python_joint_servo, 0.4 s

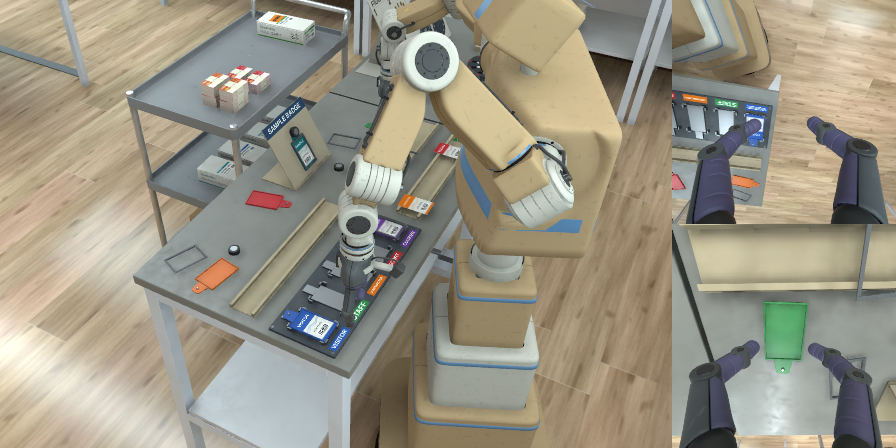R joints 87 80 -118 81 -58 3 30, 273 -599 47, 1 -1 -100, 46 89 0, 57, tips 0 -37 146, 0 36 147. L joints 139 -17 146 126 36 19 73, 324 332 226, 0 0 -100, 22 98 0, 53, tips 0 35 146, 0 -35 147. Torso joints 620. Base. Camera 292 1203 1204, 6 -75 -66, -100 -7 0
right.servo_j([1.518, 1.391, -2.067, 1.415, -1.010, 0.060, 0.529])
right.gripper.move(0.057)
right.move_thumb(0.000, -0.037, 0.146)
right.move_index(0.000, 0.036, 0.147)
left.servo_j([2.421, -0.295, 2.549, 2.191, 0.626, 0.336, 1.274])
left.gripper.move(0.053)
left.move_thumb(0.000, 0.035, 0.146)
left.move_index(0.000, -0.035, 0.147)
torso.move(0.620)
base.move(0.000, 0.000, 0.000)

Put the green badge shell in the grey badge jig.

right.servo_j([1.499, 1.389, -2.071, 1.413, -0.987, 0.066, 0.530])
right.move_index(0.000, 0.037, 0.147)
left.servo_j([2.422, -0.295, 2.549, 2.194, 0.626, 0.335, 1.273])
